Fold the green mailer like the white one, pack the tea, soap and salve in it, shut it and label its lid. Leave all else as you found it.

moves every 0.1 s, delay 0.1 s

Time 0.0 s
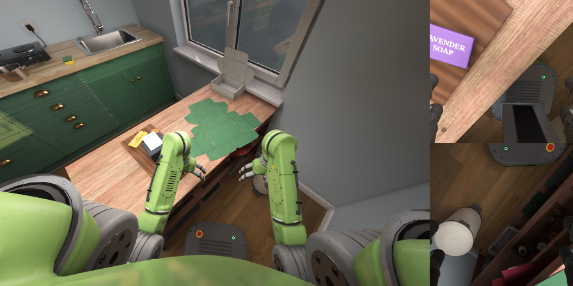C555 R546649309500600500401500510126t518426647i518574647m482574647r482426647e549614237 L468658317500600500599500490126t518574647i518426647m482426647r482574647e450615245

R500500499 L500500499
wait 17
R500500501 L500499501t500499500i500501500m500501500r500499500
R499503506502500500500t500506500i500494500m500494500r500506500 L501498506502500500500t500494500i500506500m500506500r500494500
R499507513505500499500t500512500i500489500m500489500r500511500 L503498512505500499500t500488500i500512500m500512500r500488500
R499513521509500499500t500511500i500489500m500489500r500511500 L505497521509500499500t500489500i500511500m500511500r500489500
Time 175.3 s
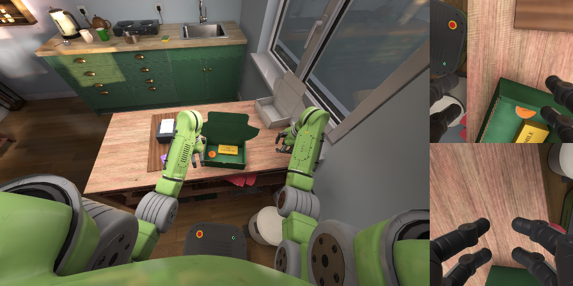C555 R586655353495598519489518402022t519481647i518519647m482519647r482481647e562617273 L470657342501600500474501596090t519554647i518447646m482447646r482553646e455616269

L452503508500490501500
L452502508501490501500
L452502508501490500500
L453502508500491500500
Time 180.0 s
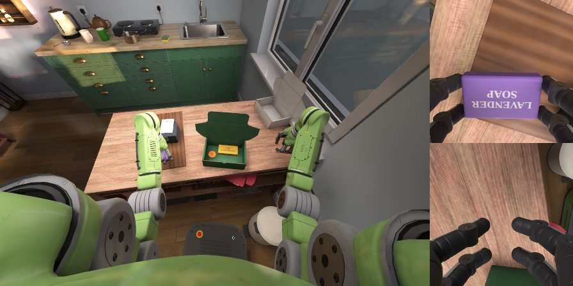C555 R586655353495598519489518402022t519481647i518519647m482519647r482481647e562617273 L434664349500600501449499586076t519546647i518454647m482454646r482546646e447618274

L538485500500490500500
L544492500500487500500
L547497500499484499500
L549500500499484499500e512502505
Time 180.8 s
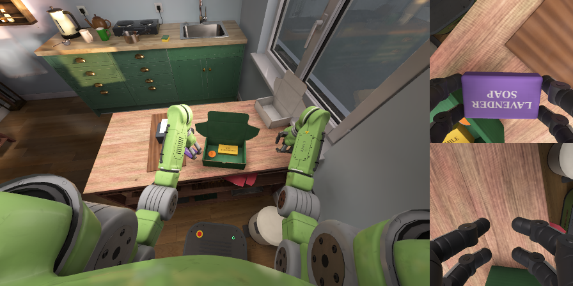C555 R586654353495598519489518402022t519481647i518519647m482519647r482481647e562617273 L471658349499600500419500558076t519546647i518454647m482454646r482546646e457617277

Re500500501 L548499500501484499500e517502511
L548499500500484499500e518500511
L548499500500483499500
L548499500500483499500
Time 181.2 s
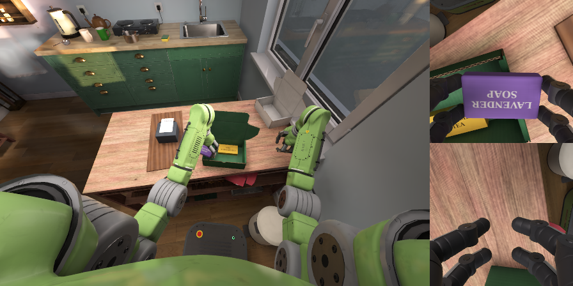C555 R586653353495598519489518402022t519481647i518519647m482519647r482481647e562616273 L492657349500600500407500537076t519546647i518454647m482454646r482546646e465616282

L547499499501484499500
L545500499501486499500
L541501500500489499500
L532502500500493499500
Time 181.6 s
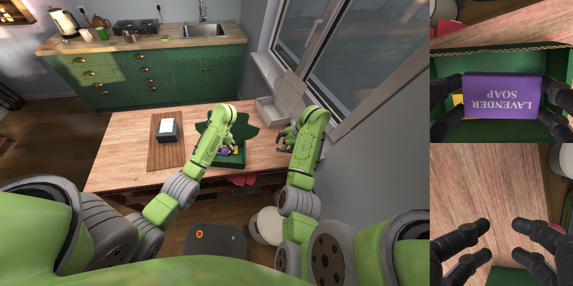C555 R586653353495598519489518402022t519481647i518519647m482519647r482481647e562616273 L512657349499600500401499516076t519546647i518454647m482454646r482546646e475617287

L520501500
L508500499
L501499499
hold
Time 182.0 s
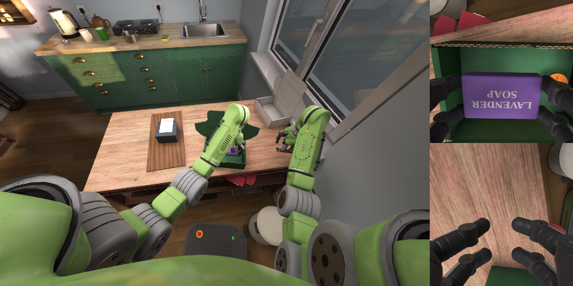C555 R586653353495598519489518402022t519481647i518519647m482519647r482481647e562616273 L520658349500600500401500511076t519546647i518454647m482454646r482546646e478616288

hold
L499500499500499500500
hold
L499503500
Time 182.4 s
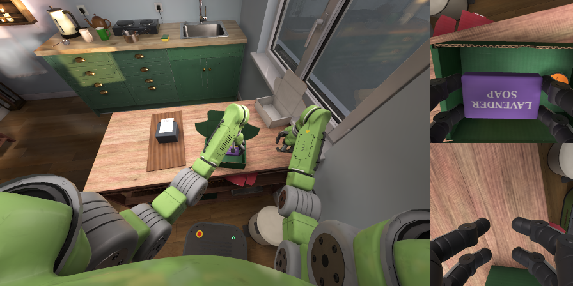C555 R586653353495598519489518402022t519481647i518519647m482519647r482481647e562616273 L520658349500600500401500511076t519546647i518454647m482454646r482546646e478617288

L498508500e499501500
L497518500e497504497
L496529500
L497535501
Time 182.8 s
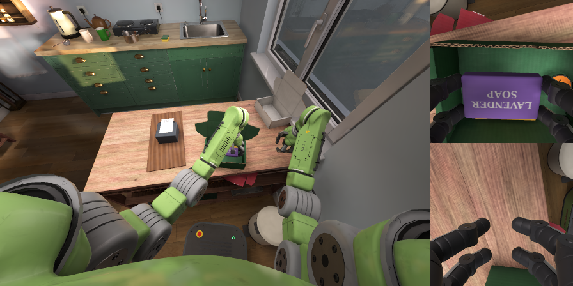C555 R586654353494598519488518402022t519481647i518519647m482519647r482481647e562616273 L520665350500600500401500511076t519546647i518454647m482454646r482546646e477619287

L498534501
L498530500
L499524499
L499515499
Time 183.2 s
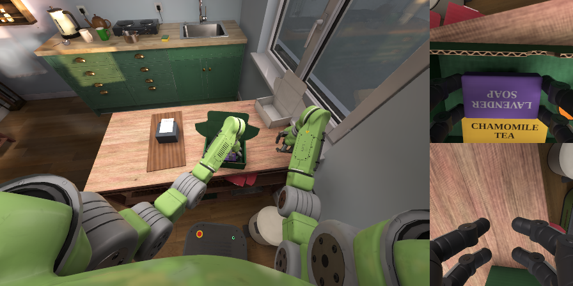C555 R586654353495598519489518402022t519481647i518519647m482519647r482481647e562616273 L519680350500600500401500511076t519546647i518454647m482454646r482546646e476624286

L499509498
L499505499t500494500i500510500m500510500r500490500
Lt500499500i500500501m500500501r500500501
Lt500501500i500499500m500499500r500501500
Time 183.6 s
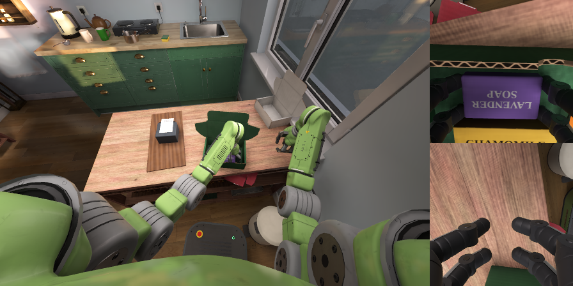C555 R586654353495598519489518402022t519481647i518519647m482519647r482481647e562616273 L519683350500600500401500511077t519546647i518454647m482454647r482547647e476625286

Lt500502500i500499500m500499500r500501500
Lt500502500i500498500m500499500r500502500
Lt500503500i500498500m500498500r500502500
Lt500503500i500496500m500497500r500503500
Li500497500m500497500
hold
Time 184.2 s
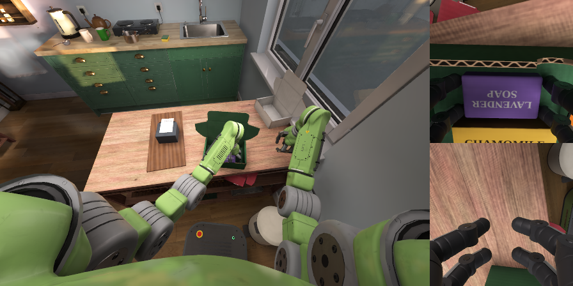C555 R586654353495598519489518402022t519481647i518519647m482519647r482481647e562616273 L519683350500600500401500511087t519551647i518449647m482449647r482551647e476625286

hold
L499496499
L499489499
L499479499
L499468499
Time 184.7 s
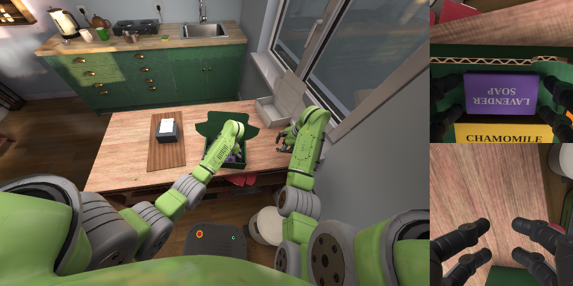C555 R586654353495598519489518402022t519481647i518519647m482519647r482481647e562616273 L519678350500600500401500511087t519551647i518449647m482449647r482551647e476624286

L499461499
L499459499
L499465499
L500474499
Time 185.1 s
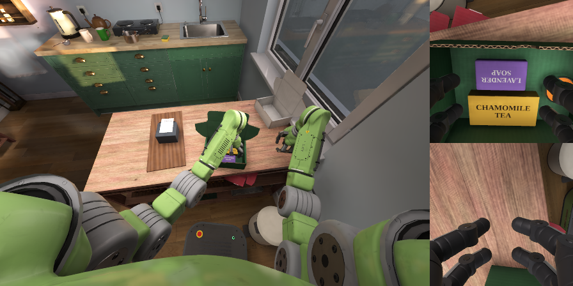C555 R586654353495598519489518402022t519481647i518519647m482519647r482481647e562616273 L519662350500600501401500511087t519551647i518449647m482449647r482551647e477618288

L499485499
hold
L499499499
hold
hold
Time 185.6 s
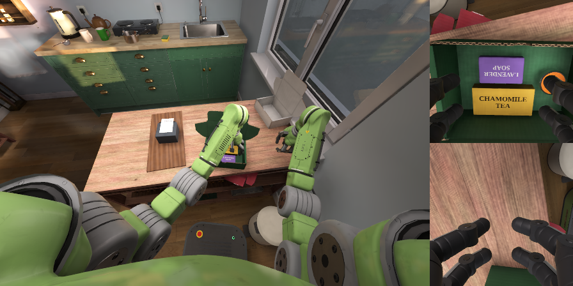C555 R586654353495598519489518402022t519481647i518519647m482519647r482481647e562616273 L519658350500600500401500511087t519551647i518449647m482449647r482551647e477616288

R494495499 L493498500500501500500t500492500i500504500m500505500r500495500
R489490500499500500500 L485495501501503500500t500487500i500510500m500510500r500489500
R482480502498500501500 L476492501502506500500t500488500i500511500m500511500r500488500
R477472503497500502500 L469488501502510500500i500511500m500512500r500488500
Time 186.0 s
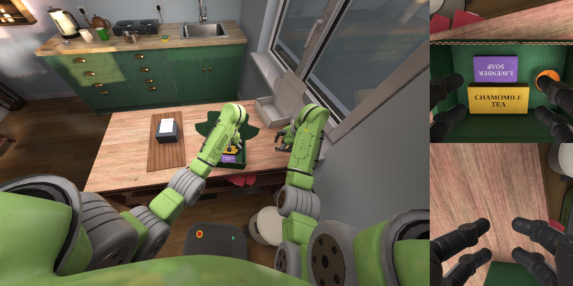C555 R580648354494598517488516402022t519481647i518519647m482519647r482481647e561614274 L512656351500600502401500517065t519539647i518458647m482459647r482541647e474616287

R474465504496500502500 L468485501503514501500i500511500m500512500r500488500
R474463504495499502500 L468483501504517502500t500493500i500512500m500512500r500488500
R474462506495499502500 L469482502504518502500t500488500i500512500m500512500r500488500
R474466508495499502500 L469482502503518501500t500488500i500513500m500513500r500488500
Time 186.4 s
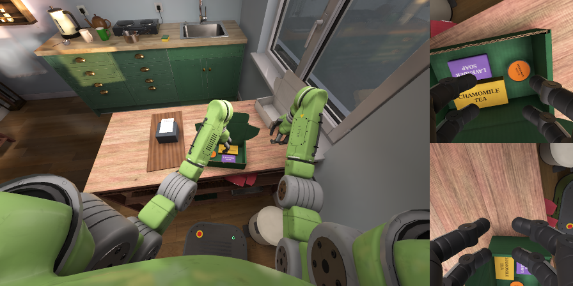C555 R570633356491599510489509401022t519481647i518519647m482519647r482481647e559602280 L499649352500600508409497541042t519529647i518472647m482473647r482527647e468614283

R472474514495500502500e493465519 L469482502503518501500t500487500i500511500m500506500r500494500e492496497
R471483521495500502500 L469482501504518501500t500494500i500506500m500506500r500494500
R471491527496500502500 L469482502504519501500i500502499m500502499r500499499
R473497528497499502500 L469483501504519502500t500496499i500507498m500508498r500492498
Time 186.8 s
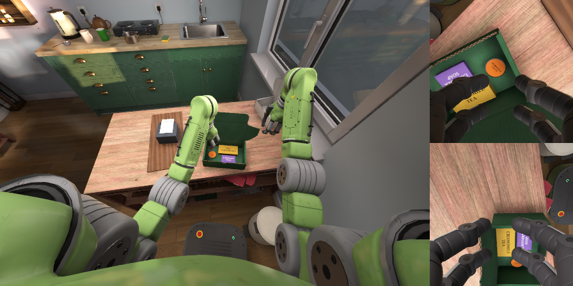C555 R559628364488599503489502401022t519481647i518519647m482519647r482481647e556591290 L488644353502599512421494561025t519521647i518479647m482479647r482521647e462614280

R480499522498499502500 L469482501504518502500t500499500i500501500m500501500r500499500
R487500514499500501500 L469482501504518502500t500496499i500505499m500505499r500495499
R494500505 L470481501504518501500t499500500i500498501m500498501r500502501
R498499500 L470482501503518501500
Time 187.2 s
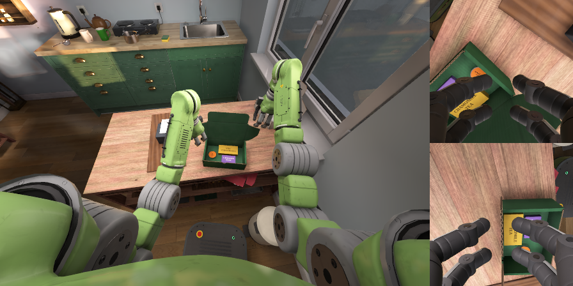C555 R553628371487599500490499401022t519481647i518519647m482519647r482481647e554589297 L475636354504598518441488580019t519518646i518483646m482483646r482517646e457610276

L471482502503518502500r500502501
Re500490500 L475484504503518501500t500501500i500499500e492494505
Re500490500 L484487509501518500500e495495514
Re501491500 L495491515499518500500
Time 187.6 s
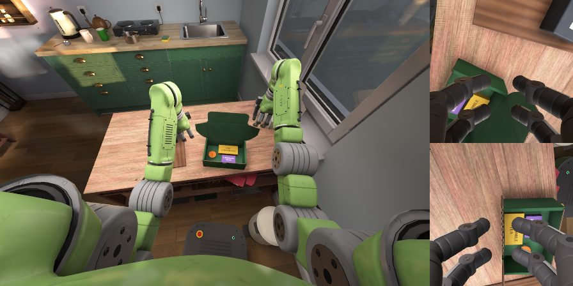C555 R553628371487599501490500401022t519481647i518519647m482519647r482481647e554589297 L465629357509598519464485592022t518519646i518481647m482481647r482519647e453607278

L507495521496517500500
L515497525494517500500
L520498526494517500500
Re500491501 L520498526494517500500e508474535
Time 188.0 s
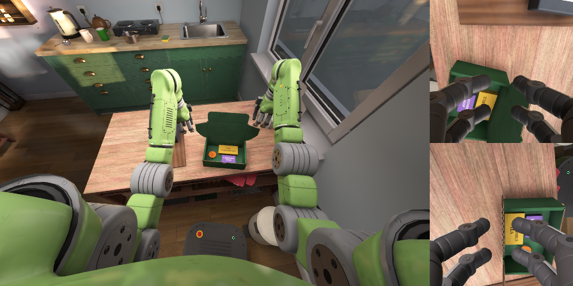C555 R553628371487599501489500401022t519481647i518519647m482519647r482481647e554589297 L471628368512599507492494600022t518519646i518481647m482481647r482519647e455598291

L520498526495516499500
L519498524496513499500
L516499519498509499500
L511499513499506500500
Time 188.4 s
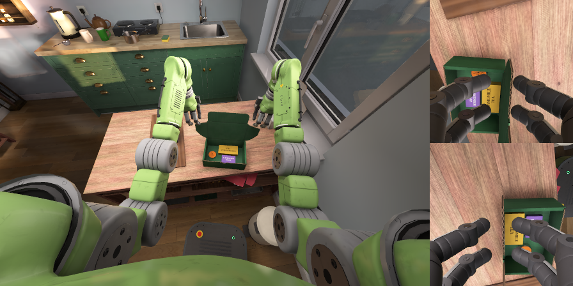C555 R553628371487599501489500401022t519481647i518519647m482519647r482481647e554588296 L477628377514599498509501600022t518519646i518481647m482481647r482519647e458589304

L505499506
hold
hold
L500499498
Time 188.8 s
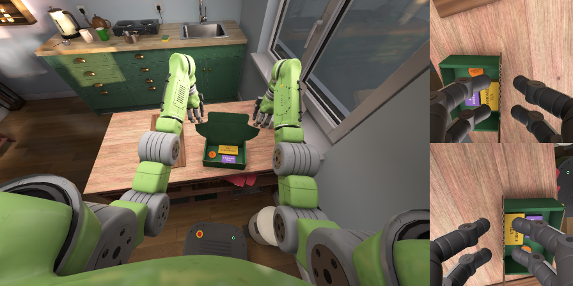C555 R553628371487599501489500401022t519481647i518519647m482519647r482481647e554588296 L479628379513599498511501599022t518519646i518481647m482481647r482519647e459588307

hold
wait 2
L501500498
hold
hold
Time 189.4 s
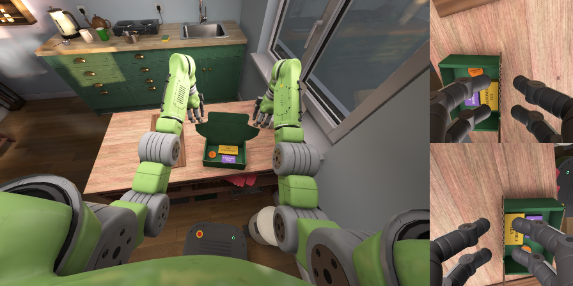C555 R553628371487599501489500401022t519481647i518519647m482519647r482481647e554588296 L479628379513599498511501599022t518519646i518481647m482481647r482519647e459588306

hold
R499503499 L500503499e500499501
R498508498 L501508498
R497515497 L503514497
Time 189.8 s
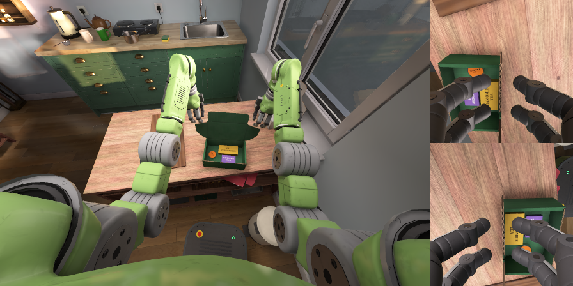C555 R553629371487599501489500401022t519481647i518519647m482519647r482481647e554589296 L479629379513599498511501599022t518519646i518481647m482481647r482519647e460588306

R496519497 L504519497501500500500
R495521498501500500500e498514497 L504522497
R495521497 L504522497501500499500
R496516497 L503516497
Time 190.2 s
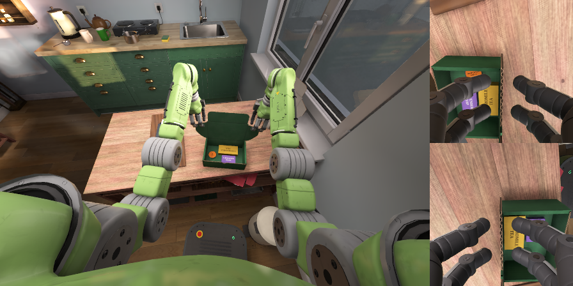C555 R551637371487599501490500401022t519481647i518519647m482519647r482481647e553594294 L481637378513599499511500599022t518519646i518481647m482481647r482519647e460595304

R497511498 L502510497
R499505499501501500500 L500505498
hold
hold
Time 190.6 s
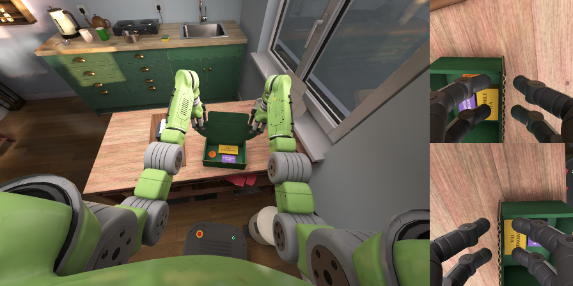C555 R550641370487599502489501401022t519481647i518519647m482519647r482481647e553597294 L482641377514599499511499599022t518519646i518481647m482481647r482519647e460597304

Rt500503500i500497500m500497500r500503500 L500499499t500498500i500503500m500503500r500497500
Rt500506500i500495500m500495500r500505500 Lt500496500i500505500m500505500r500495500
Ri500495500m500495500r500505500 Lt500496500i500505500m500506500r500495500
Rt500506500i500495500m500495500r500505500 Lt500496500i500505500m500506500r500494500
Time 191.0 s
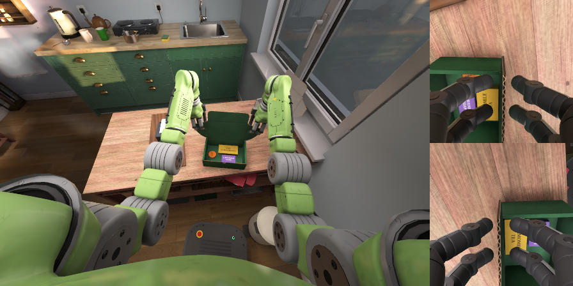C555 R550641370487599502489501401012t519487647i518514647m482514647r482485647e553597294 L482641378514599499511499599014t518515646i518486647m482486647r482514647e460597304

Rt500505500i500495500m500495500r500505500 Lt500496500i500505500m500506500r500494500
Rt500506500i500495500m500494500r500505500 Lt500496500i500505500m500506500r500494500
Rt500506500i500494500m500494500r500505500 Lt500496500i500505500m500506500r500494500
Rt500505500i500494500m500494500r500505500 Lt500496501i500505500m500506500r500494500
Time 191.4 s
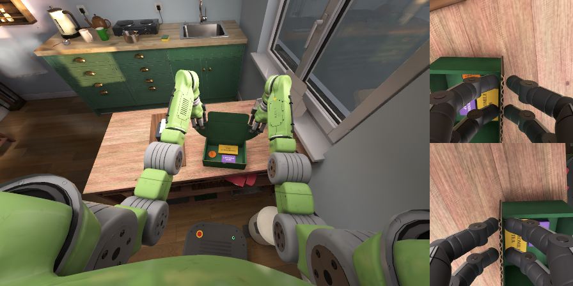C555 R550641370487599502489501401000t519493647i518509647m482509647r482491647e553597294 L482641378514599499511499599003t518510646i518491647m482492647r482509647e460597304

Rt500501500i500499500m500499500r500505500 Lt500496500i500505499m500501499r500499499
Rt500505497i500493496m500493496r500506497 Lt500495500i500502500r500499499
Rt500512493i500484491m500484491r500514492 Lt500496498i500506497m500508496r500492496
Rt500518490i500476486m500476486r500522487 Lt500491495i500515492m500518492r500482492
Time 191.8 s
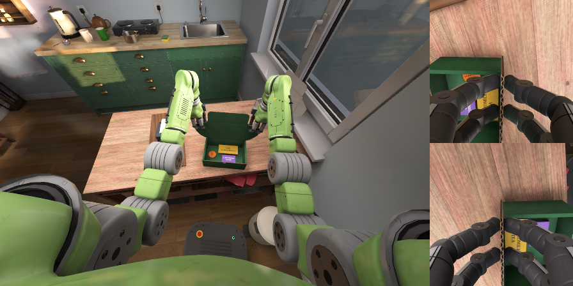C555 R550641370487599502489501401000t519494647i518508646m482508646r482493646e553597294 L482641378514599499511499599000t518508647i518492647m482492647r482508647e460597304

Ri500476486m500475486r500522487 Lt500485492i500524487m500526487r500475487
Ri500476487m500476487 Lt500484491i500525486m500526486r500473485
Rr500521488
hold
Lr500474486
R499499498500502500500 L500499498501497500500
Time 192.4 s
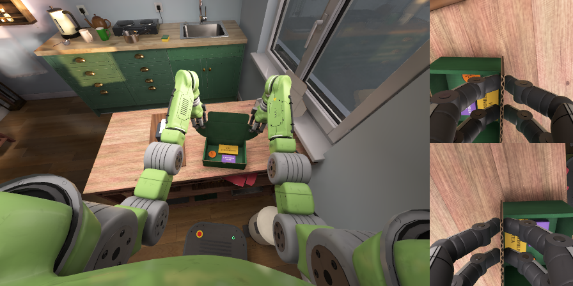C555 R550641370487599502489501401000t519494646i518507646m482507646r482494646e553597294 L482641378514599499511499599000t518507646i518494646m482494646r482507647e460597304

R499499497500506500500 L500499497500494500500
R499499495500511501500 L500499495500489500500
R498499493500515501500 L500499494500485500500
R498499492500518500500 L501500492500482500500
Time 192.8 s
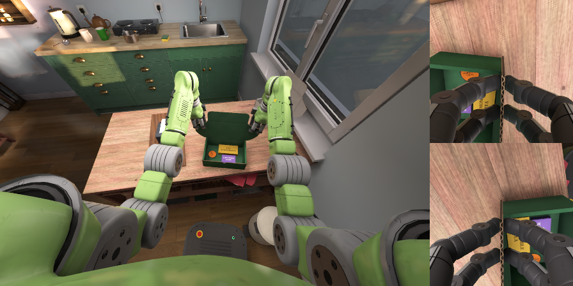C555 R550641369487599504474501403000t519494646i518507646m482507646r482494646e553599291 L482641376514599502495499600000t518507646i518494646m482494647r482507647e460600301

R498499493500519500500 L501499492500481500500
R497499494500519500500 L501499493500481500500
R496499494500519500500 L502500493500481500500i500522487
R496499494500520501500 L503500493500481500500
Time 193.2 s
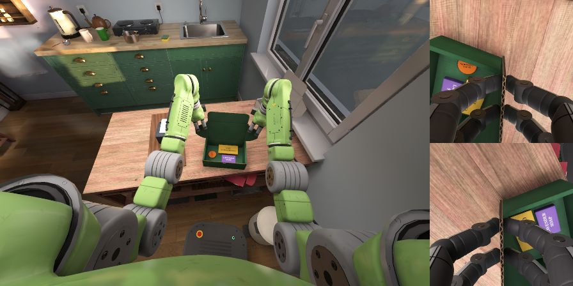C555 R549641367489599508446501416000t519494646i518507646m482507646r482494646e552603288 L482641374513599506465499594000t518508646i518495646m482494647r482507647e460604298

R496499494500520501500 L503499493500481500500
R496499494500520500500 L504499493499481500500
R495499494500519500500 L504499494499481500500
R494499495500519501500 L504500494500480500500
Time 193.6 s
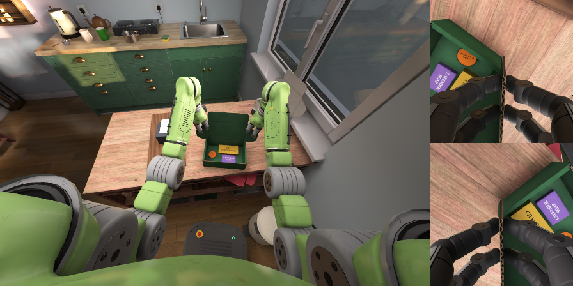C555 R547641365492599511424501435000t519494646i518507646m482507646r482494646e550606286 L483641372511599510440499580000t518508646i518495646m482494647r482507647e461607296

R494499495500519501500 L505500494500480500500
R494499496500519500500 L505500494500481500500
R494499496500519500500 L505500495500481500500
R494499496501519500500 L505500495499481499500
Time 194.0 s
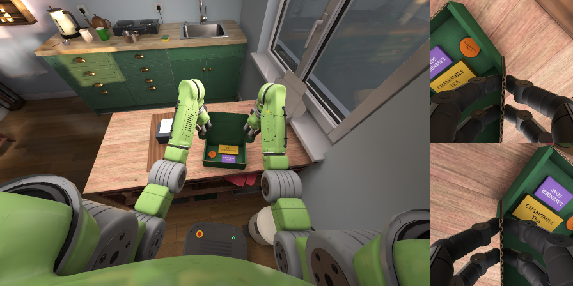C555 R545641364494599513410501456000t519494646i518507646m482507646r482493646e549609284 L485641370508599513422499562000t518508646i518495646m482494647r482507647e462610293

R494499497501520500500 L506500495499481499500e504501498
R494499497500519501500 L506500495500481500500e504499498
R493499497501519501500e498500501 L506500495501481500500e505503498
R493500495503519501500e496507495 L506500494502481499500e503503499
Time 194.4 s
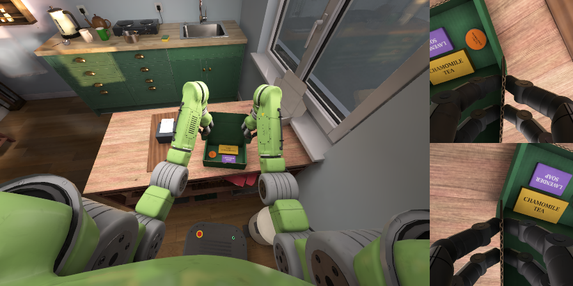C555 R543641363499599515401501487000t519494646i518507646m482506646r482493646e547610283 L487641368505599515406499534000t518508646i518495646m482494647r482507647e463611292

R493501494505518500500 L506501493503482498500
R493501492506517500500 L505502491506483498500
R493502490508516501500 L505503489508484498500
R494505488512514501500 L504505486511487498500
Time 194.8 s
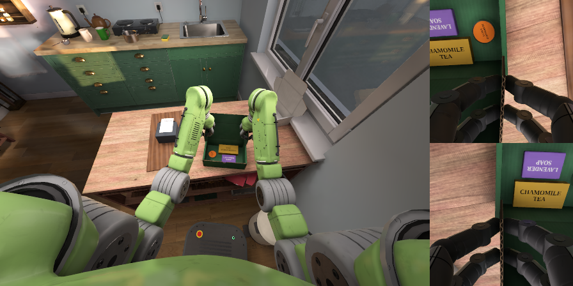C555 R541641360502597523400500509000t519494646i518507646m482506646r482493646e545616278 L489641366503597524401500513000t518508646i518495646m482494647r482507647e464616286

R495507486514510500500 L503507485513490497500
R496509484516506499500 L501509483515493497500
R496511483518503499500 L500512482517497498500
R497513482519501498500 L499514482519499498500
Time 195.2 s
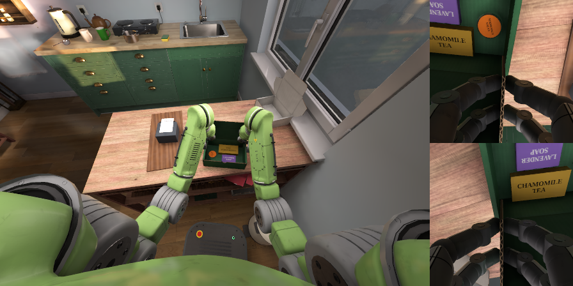C555 R539644355507589544402497520000t519494646i518507646m482506646r482493646e545629263 L489644360503589545400503502000t518508646i518495646m482494647r482507647e461628272

R498514484520499498500 L499515484519501498500
R498515485520498497500 L498516485519502499500
R499517486519498497500 L498518486519502499500
R499517487519498497500 L498518488519502499500
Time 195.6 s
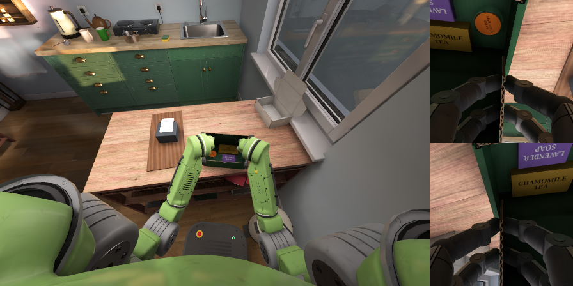C555 R539650350509574567402496518000t519494646i518507646m482506646r482493646e549638241 L488650355506573568400504504000t518508646i518495646m482494647r482507647e452637252

R499516489518498497500 L499517489517502499500
R499512492514498497500 L499514492513502500500
R499508495509498498500 L499510495509501500500
R499504497 L500505497
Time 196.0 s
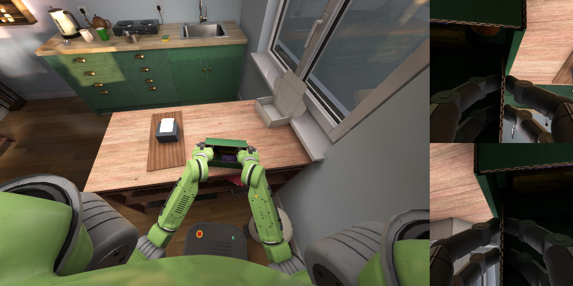C555 R539655347510558581401496515000t519494646i518507646m482506646r482493646e553640226 L488655352508558581400504507000t518508646i518495646m482494647r482507647e444639239

hold
R499500500501500500500t500517491i500477488m500478488r500523488 L500502499500501500500
hold
hold
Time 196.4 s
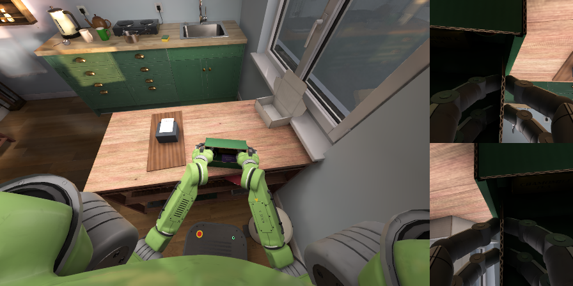C555 R538655346510557581401496515000t519495646i518507646m482506646r482493646e554640224 L488655352508557582400504507000t518508646i518494646m482494647r482507647e443639237

Rt500520488i500473484m500474485r500527484 Lt500487494i500517491m500519490r500480490
Rt500525485i500466478m500468479r500533478 Lt500496498i500506497m500507497r500493497
Rt500526484i500465477m500467478r500534477 Lt500501500i500499500m500499500r500501500
Lt500501500i500499500m500499500r500501500
Lt500501500i500498500m500498500r500501500
Lt500502500i500498500m500498500r500501500
Rr500534477 Lt500505500i500494500m500493500r500506500
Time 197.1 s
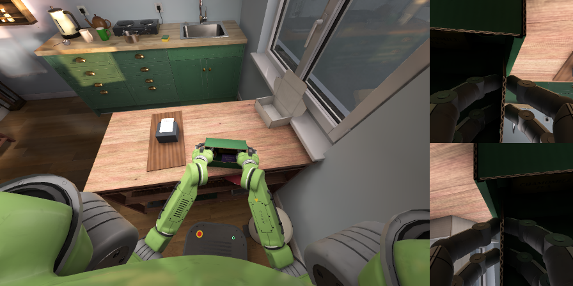C555 R538655346510557581401496515000t519495646i518507646m482506646r482493646e554640224 L488655352508557582400504507004t518512647i518491646m482491647r482510647e443639237

Lt501507500i500493500m500493500r500508499
Lt501507499i500494500
L500499500t501503500r500503500
Lt500499500
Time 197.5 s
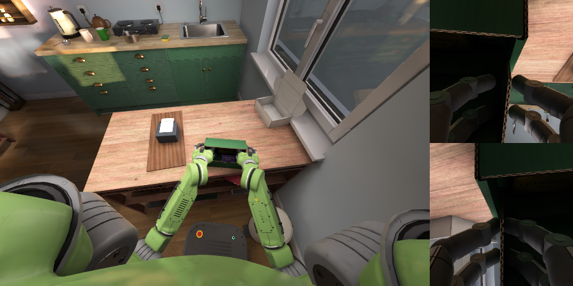C555 R538655346510558581401496514000t519495646i518507646m482506646r482493646e553640224 L488655352508557581400504508017t519519646i518485646m482485647r482517647e443639237

L499496497t500497500i500499500r500499500
L499493493501501501500
L498489488501501502500
L496486484500502502500
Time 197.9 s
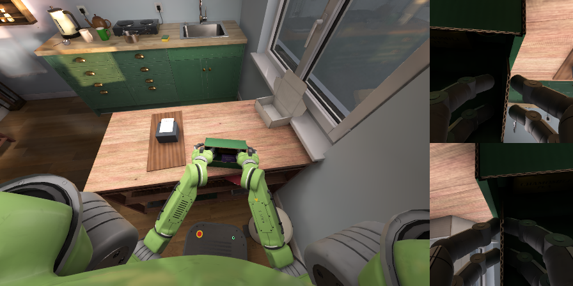C555 R538655346510558581401496514000t519495646i518507646m482506646r482493646e553640224 L487652348508557582400502509015t519516646i518484646m482484647r482516647e442638236

L488485485500502502500
L480488489500502502500t500503501i500497501m500497500r500503500
L469491495t500509501i500491501m500491500r500508500
L462494500499501501500t500514500i500486500m500486500r500514500
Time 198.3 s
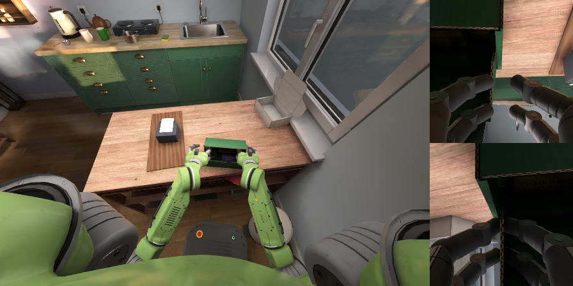C555 R538655346510558581401496514000t519495646i518507646m482506646r482493646e554640224 L479648344509557581401500511022t519519647i518481647m482481647r482519647e440636229

L466494502496503503500t500516500i500483500m500483500r500517500
L475493503493506504500t500513500i500485500m500485500r500515500
L485491504491509505500t500508500
L492489504489511507500
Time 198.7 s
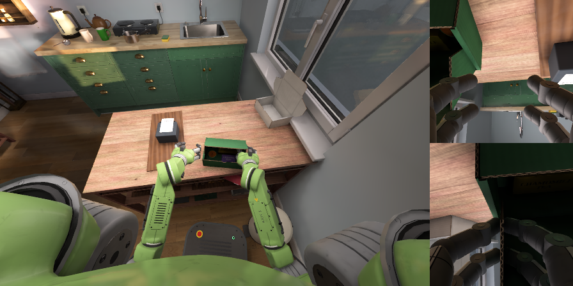C555 R538655346510558581401496514000t519495646i518507646m482506646r482493646e554640225 L468644346514566573403496522058t519537647i518463647m482463647r482537647e447635230

L496488504487512508500
L497487503487512507500
L497487503487512507500
L497488503487512507500
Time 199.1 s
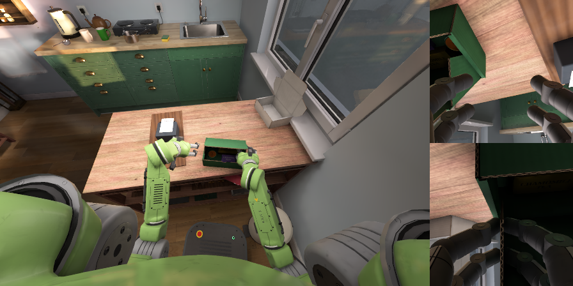C555 R538655346510558581401496514000t519495646i518507646m482506646r482493646e554640224 L467640347517579559408492538059t519538647i518462647m482462647r482538647e450633245

L499488504488512507500
L502487504489512508500
L509487505492513508500
L517487507494514508500
